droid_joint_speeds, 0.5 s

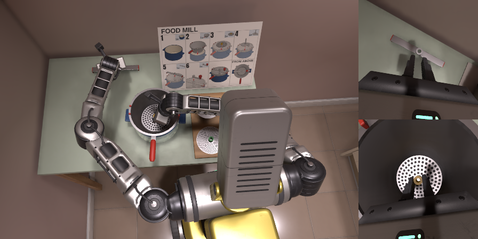R joints 63 -7 -74 79 -127 80 15, 420 179 72, 17 34 -93, 89 -45 0, 20. L joints 90 37 -106 57 -99 49 36, 677 330 94, 52 7 -85, 15 -99 1, 18. Torso joints 473. Base. Camera 3 175 1149, 34 -8 -94, -19 -98 1

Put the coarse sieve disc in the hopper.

[0.00, 0.00, 0.00, -0.01, 0.01, 0.00, -0.01, 0.67, 0.00, 0.00, 0.00, 0.00, 0.00, 0.00, 0.00, 0.83, 0.000, 0.000, 0.000, 0.000]
